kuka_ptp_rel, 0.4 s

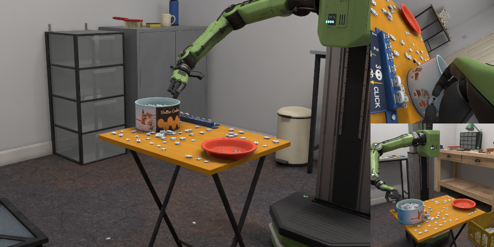R joints -38 78 76 37 36, 404 -526 73, 50 -7 -86, 62 72 31, 8, tips 18 30 107, 18 63 108, 7 44 68, -10 41 61. Torso joints 546. Base. Camera 1705 800 444, -70 -67 -24, -70 72 1

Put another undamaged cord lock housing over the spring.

PTP_REL {A1 2.16, A2 -4.21, A3 0.35, A4 2.23, A5 -12.54}
GRIP(5.2)
